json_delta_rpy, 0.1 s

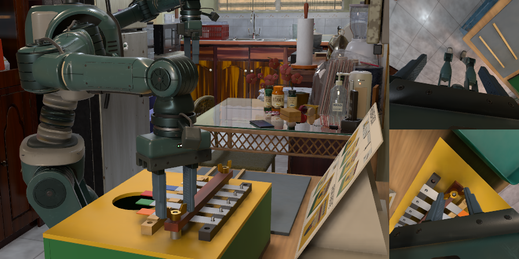R 174 -753 193, 0 0 -100, -94 -34 0, 40. L 395 132 349, 0 0 -100, 0 -100 0, 110. Base. Camera 36 -1523 498, 21 95 -22, 98 -22 -1

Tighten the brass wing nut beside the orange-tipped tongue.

{"right": {"rotation": {"roll": 0.0, "pitch": 0.0, "yaw": -0.4}, "grip": 0.27}}
